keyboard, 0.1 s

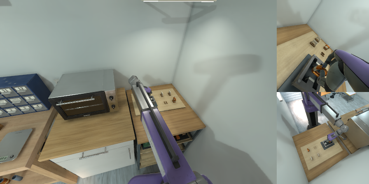R 83 673 704, 8 99 -11, 98 -6 17, 0, tips 18 36 104, 19 58 104, 7 32 71, -8 29 64, -17 31 56. Base. Camera 787, 0 66 75, 100 0 0

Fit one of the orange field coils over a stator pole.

> f10 k1
